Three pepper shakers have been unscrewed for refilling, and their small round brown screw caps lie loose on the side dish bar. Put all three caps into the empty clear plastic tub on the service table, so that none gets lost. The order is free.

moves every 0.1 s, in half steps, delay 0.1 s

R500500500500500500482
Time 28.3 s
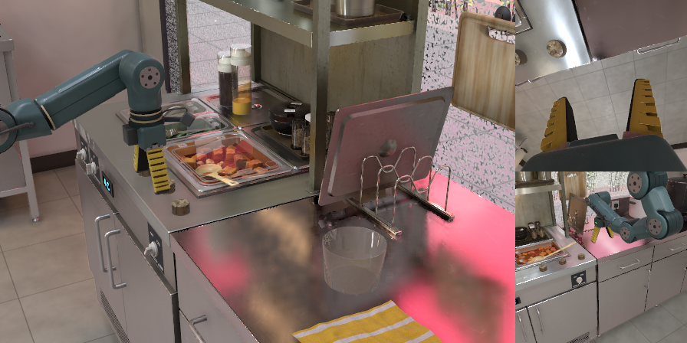C525 R442653567500600500548500412092e374611540

R498500510500498500500
R493498528502494498500
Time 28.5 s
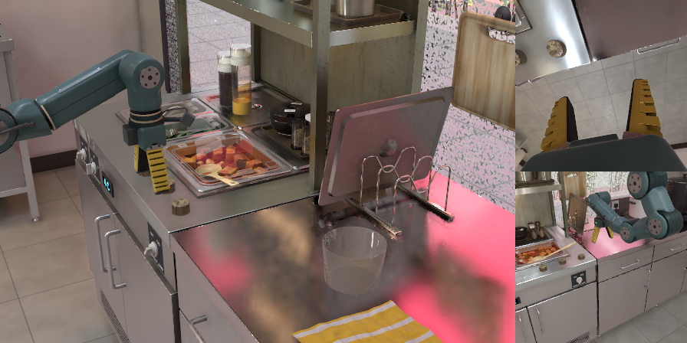C525 R442653567500600500548500412085e374611540

R488496552504490496500
R483494573504484496500
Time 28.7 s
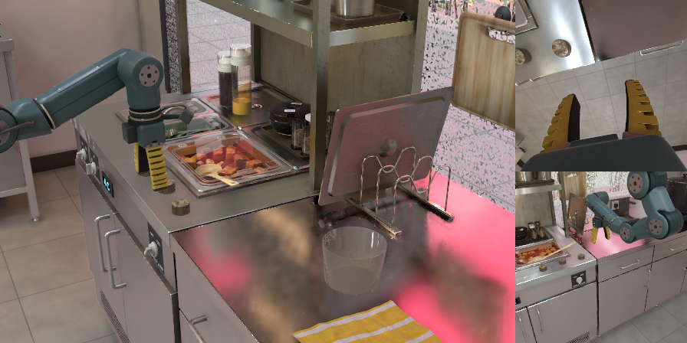C525 R441652573502600501551500414074e374611540

R480494591506480496500
R478494599506480494500
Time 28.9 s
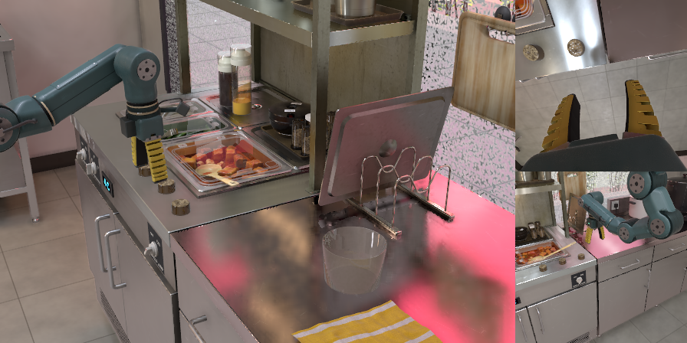C525 R439652580503600502556501417074e374611542

R476494601506480494500
R476492601508478494500
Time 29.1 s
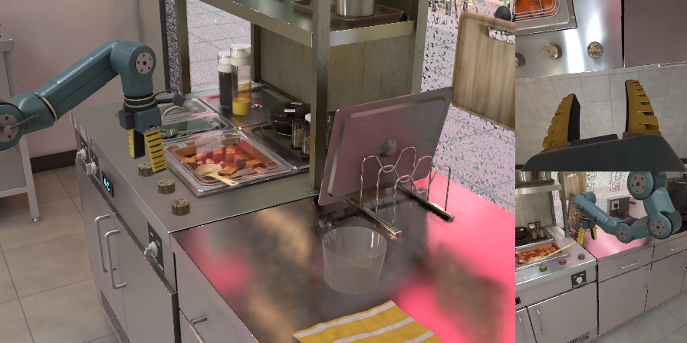C525 R436651591505600505562501422074e375611544

R478492601508478494500
R478492601508480494500
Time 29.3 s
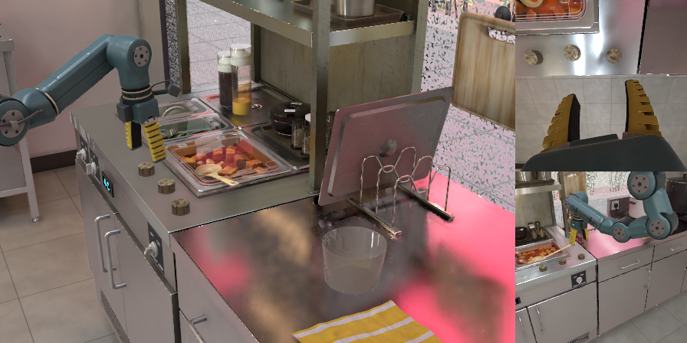C525 R433650605507599508570501429074e376611550

R478492603508480494500
R476492601508478494500
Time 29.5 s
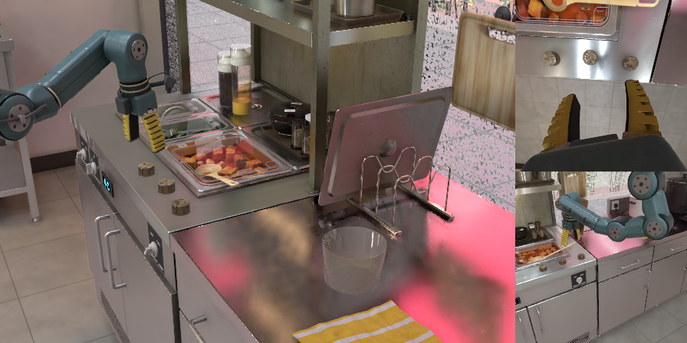C525 R431649614508599511574501433074e377610553

R478492601508478494500
R478492601506478494500
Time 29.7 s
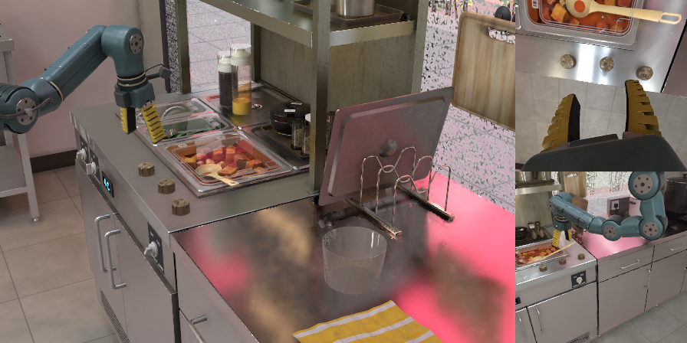C525 R428649625509599514580501440074e378609559

R478492599506480494500
R480492593508480494500
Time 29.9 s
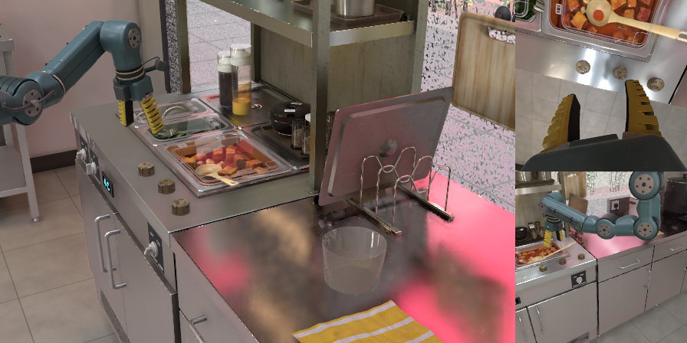C525 R426648636510598516584501446074e378607565

R483494573506484496500
R488496552504490496500
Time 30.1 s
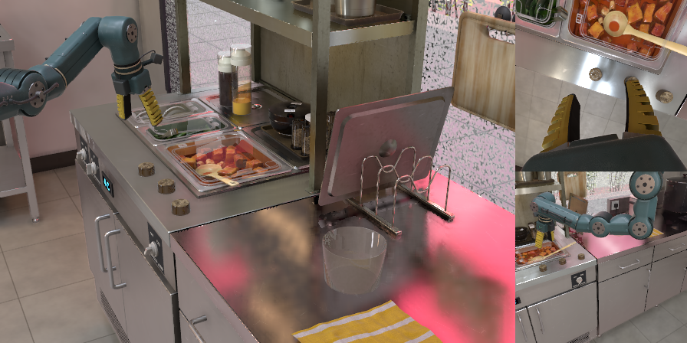C525 R424647646510598519588500452074e379605571

R495498530504494498500
R500500512
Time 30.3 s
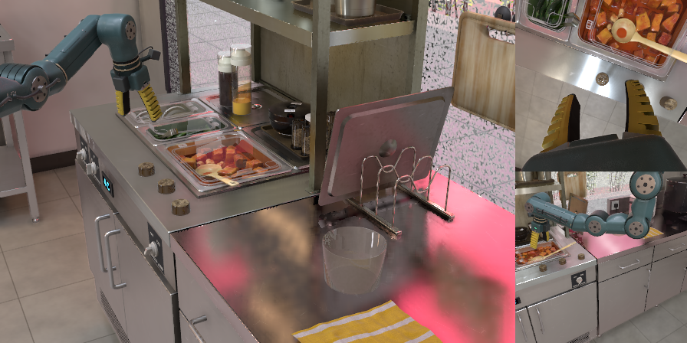C525 R422647651511597520589499455074e379604575

hold
hold
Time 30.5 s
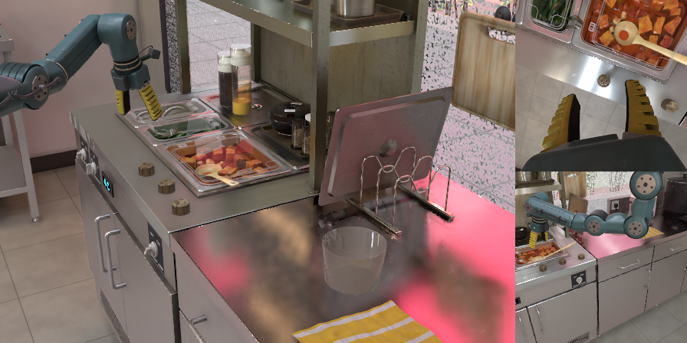C525 R423646652511597521590500456074e379604576

hold
R500506498
R500518498e500516498
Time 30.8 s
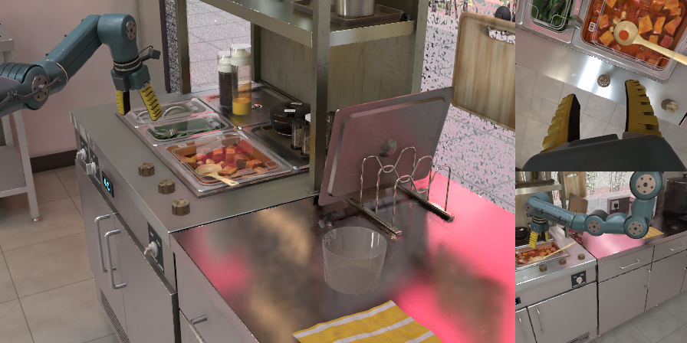C525 R423647652511597522590500456074e379604576

R500532500e500532500
R500544500e500542500
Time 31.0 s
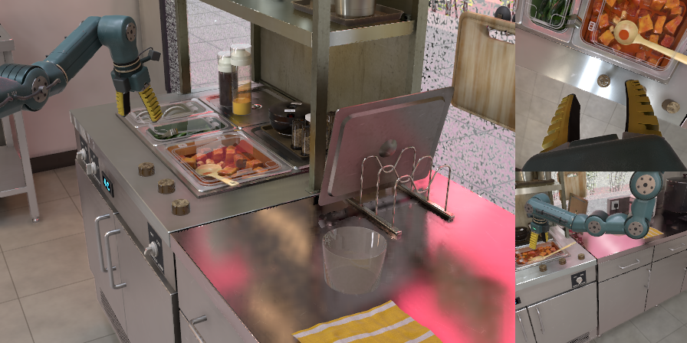C525 R423648652511597522590500456074e379605575

R500546500e500542498
R500542500e500540498
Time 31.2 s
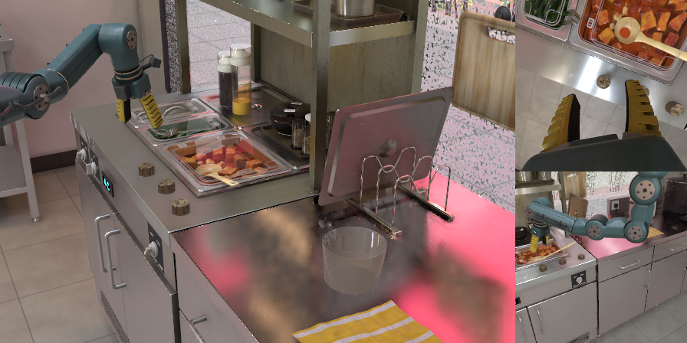C525 R423653652511597522590500456074e379610576

R500540500e500540500
R500538500e500540500
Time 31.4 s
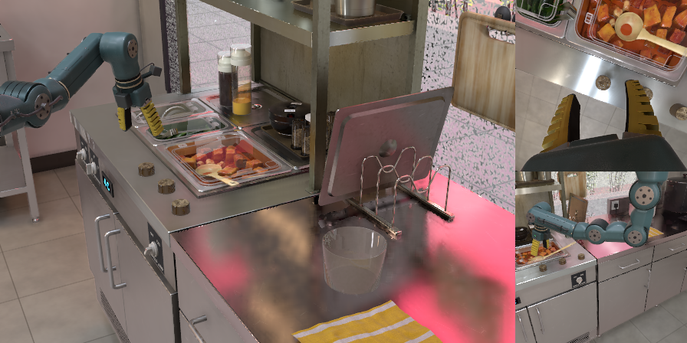C525 R423658651510597521590500456074e379614575

R500538500e500538500
R500536500e500536500
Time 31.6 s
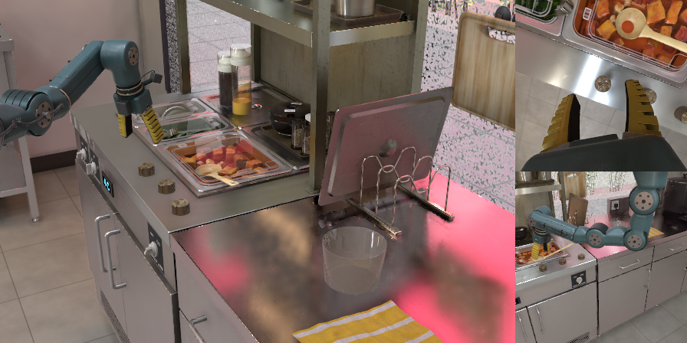C525 R423663651510597521590500456074e379619575

R500534500e500536500
R500532500e500536500
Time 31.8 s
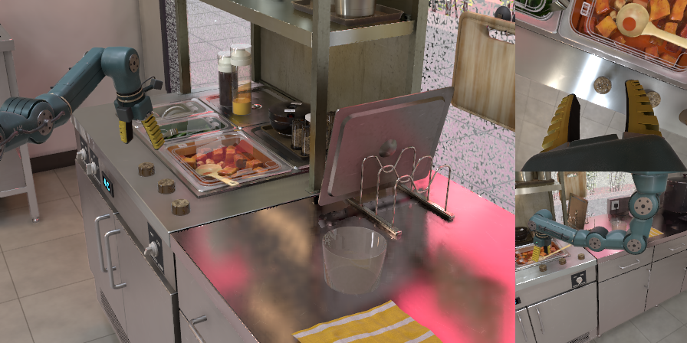C525 R423668651511597521590500456074e379625575

R500522502e500530502
hold
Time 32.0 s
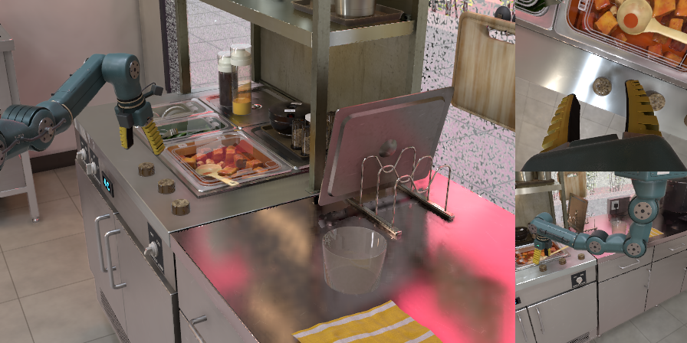C525 R423671651511597521590500456074e379628576

R500500500
hold
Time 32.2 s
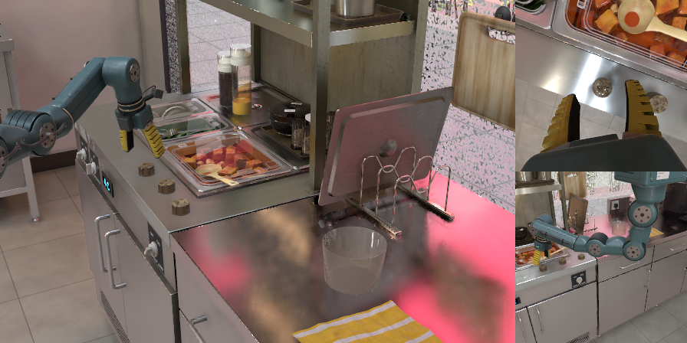C525 R423671652511597522590500456074e379629576

hold
hold
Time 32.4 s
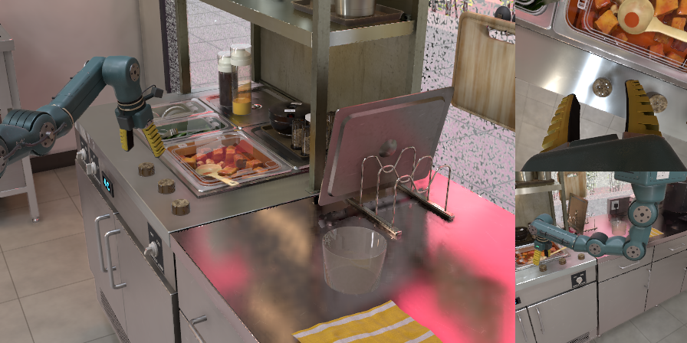C525 R423671652511597522590500456074e379629576

R500514500500500500490
R500530502
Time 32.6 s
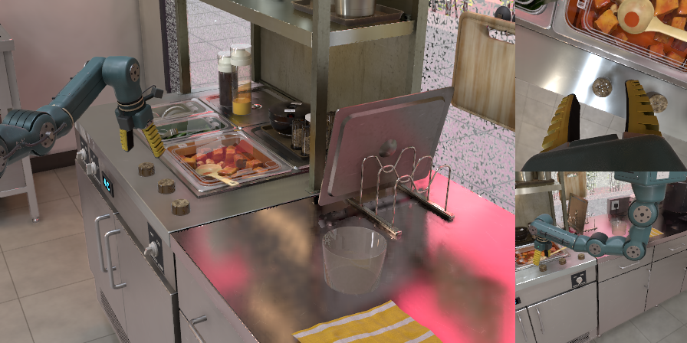C525 R423672652511597522590500456074e379629576

R502546502
R502550504
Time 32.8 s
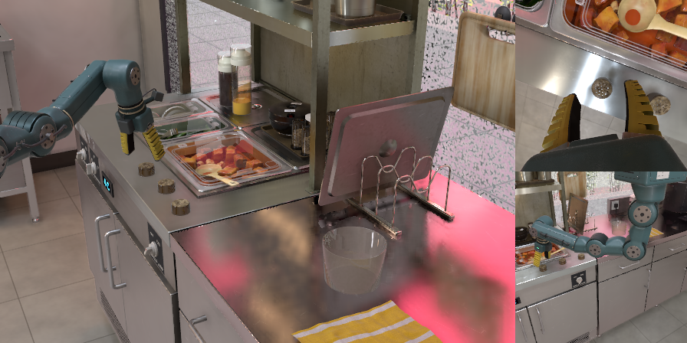C525 R423676652511597522590500456065e379630575

R502544502
R500530502
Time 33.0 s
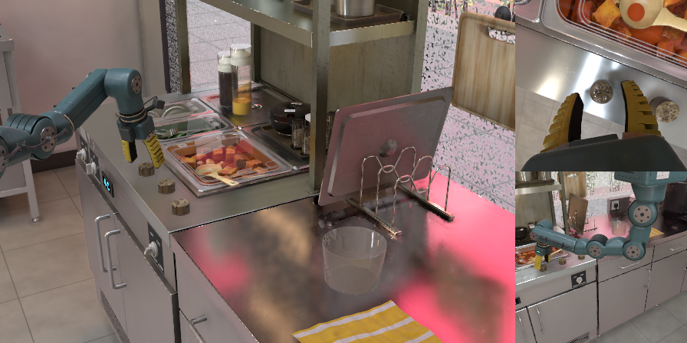C525 R423680652510597521590500456065e379631575

R500516502
hold
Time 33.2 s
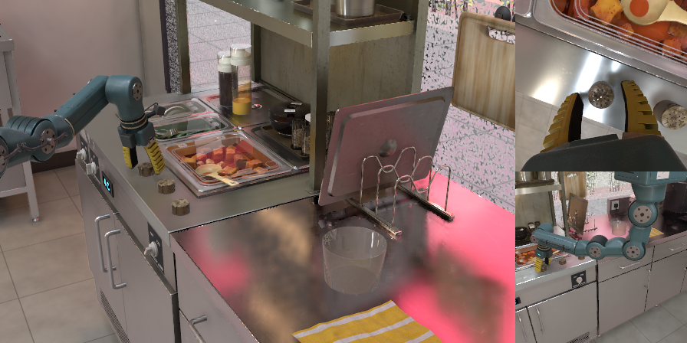C525 R423684652510597521590500456065e379632575

hold
R500500500500500500463
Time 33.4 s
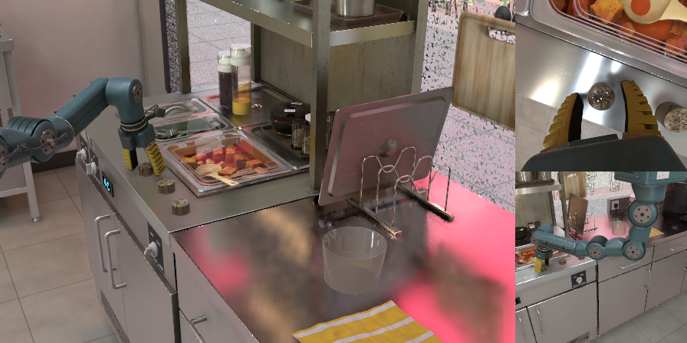C525 R423685652511597522590500456065e379632575

hold
hold
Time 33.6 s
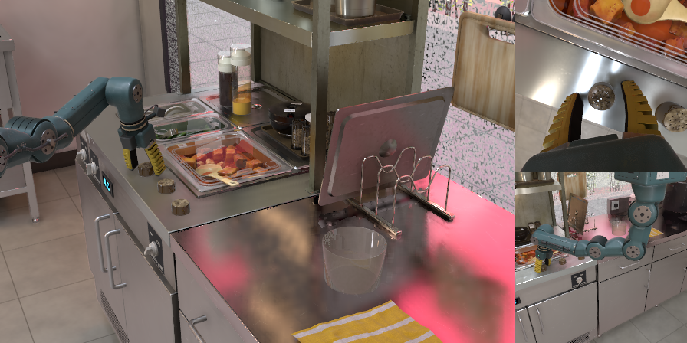C525 R423685652511597522590500456062e379632575

hold
hold
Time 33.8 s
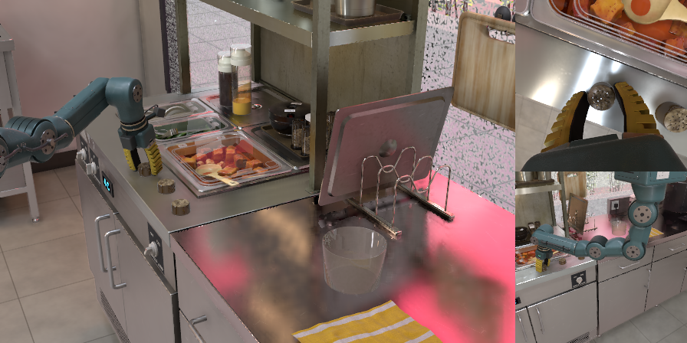C525 R423685653511597522590500456040e379632575

hold
hold
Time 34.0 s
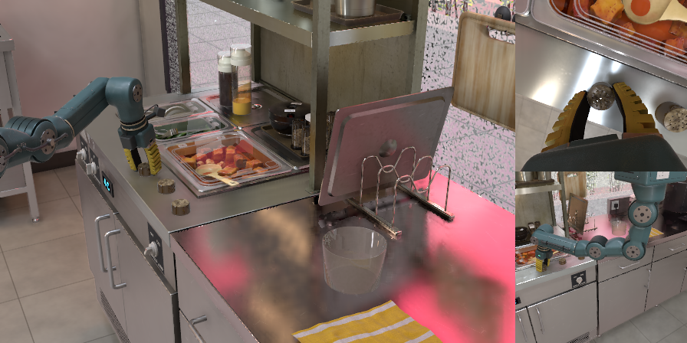C525 R423685653511597522590500456040e379632575

hold
R500484500
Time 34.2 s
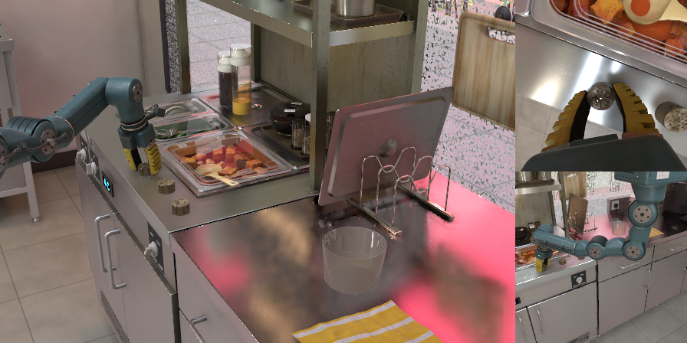C525 R423685653511597522590500456039e379632575

R500466500
R502440500
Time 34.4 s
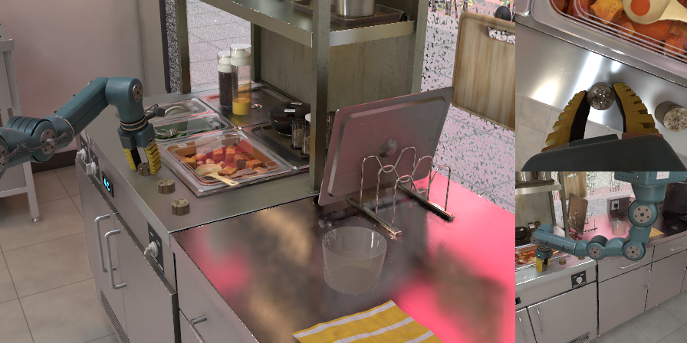C525 R423682652511597522590500456039e379631576

R502422500
R500414502
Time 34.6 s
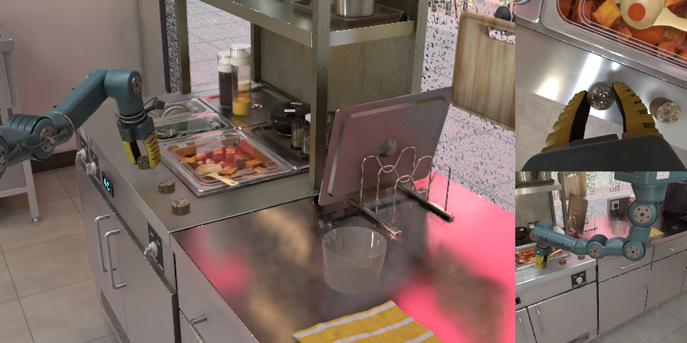C525 R423675652511597522590500456039e379629576

R500418502
R500436500
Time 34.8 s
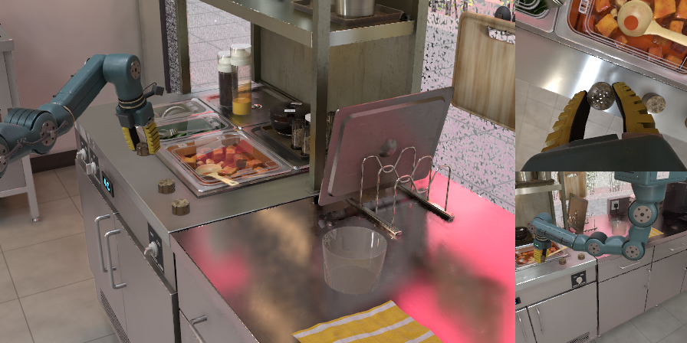C525 R423668652511597522590500456039e379627577

R500458500
R500480500
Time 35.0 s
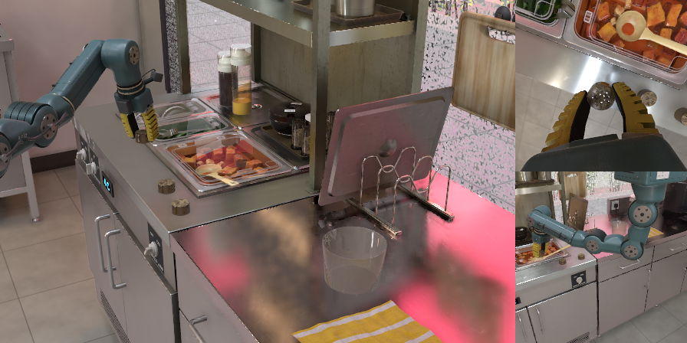C525 R423660653511597522590500456039e380624578

hold
hold
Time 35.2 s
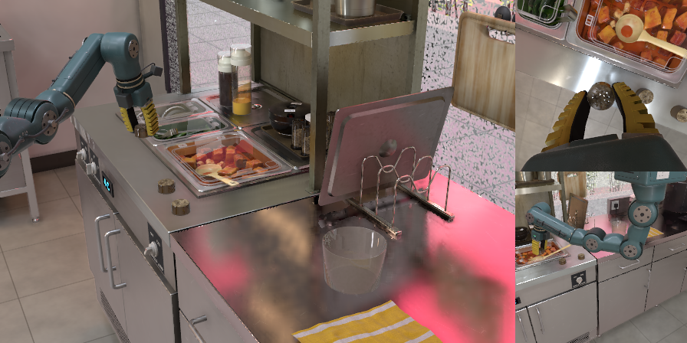C525 R423657653511597522590500456039e380623579

hold
R500500500 B500496494
B500489483
